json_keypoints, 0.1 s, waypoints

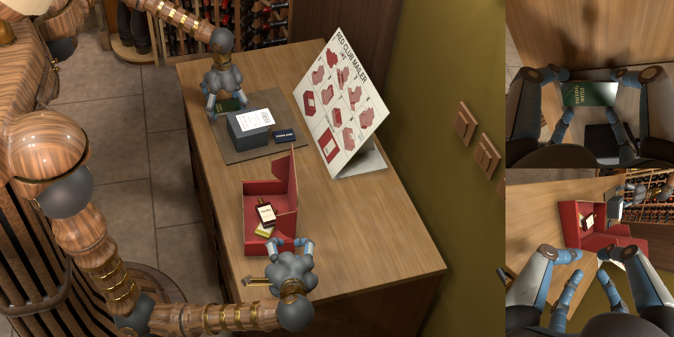R 570 -242 959, 21 84 -50, 77 17 61, 45, tips 0 -33 179, 33 0 178, 0 32 179, -33 0 179. L 550 473 829, 0 0 -100, 73 69 0, 108, tips 0 64 179, 63 0 179, 0 -64 179, -63 0 179. Base. Camera 273 -1051 2329, 15 62 -77, 97 -25 0
{"right": {"points": [544.2, -342.4, 1019.5, 544.5, -247.3, 939.4, 594.9, -236.2, 979.4], "thumb": [0.0, -32.6, 178.9], "index": [32.6, 0.1, 178.5], "middle": [-0.2, 32.3, 178.6], "ring": [-32.7, 0.1, 178.9]}, "left": {"points": [550.5, 472.7, 948.6, 596.8, 516.5, 828.5, 503.9, 428.9, 828.7], "thumb": [0.0, 63.6, 178.9], "index": [63.3, 0.1, 178.7], "middle": [0.0, -63.6, 178.7], "ring": [-63.4, 0.0, 178.9]}, "base": [0.0, 0.0, 0.000]}

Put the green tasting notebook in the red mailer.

{"right": {"points": [544.1, -342.0, 1018.8, 545.0, -246.4, 939.5, 595.0, -235.8, 979.3], "thumb": [0.0, -32.5, 179.0], "index": [33.4, 0.3, 178.5], "middle": [-0.1, 31.8, 178.7], "ring": [-32.3, 0.2, 179.2]}, "left": {"points": [550.3, 472.7, 949.0, 592.9, 513.1, 829.0, 507.4, 432.6, 829.0], "thumb": [0.0, 58.6, 178.9], "index": [58.3, 0.1, 178.7], "middle": [0.0, -58.6, 178.7], "ring": [-58.5, 0.0, 179.0]}, "base": [-0.1, -0.3, 0.000]}
